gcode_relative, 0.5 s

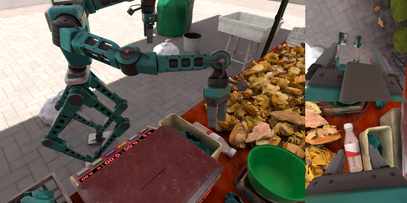R 567 -582 824, -1 -42 -91, -80 -54 26, 61. L 408 -40 941, 0 0 -100, 0 -100 0, 94. Camera 259 -1013 1289, 14 77 -62, 98 -17 0

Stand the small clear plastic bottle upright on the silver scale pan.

T1 G91 G1 X0.2 Y0.0 Z-27.7
T2 G91 G1 X0.3 Y0.2 Z-27.7
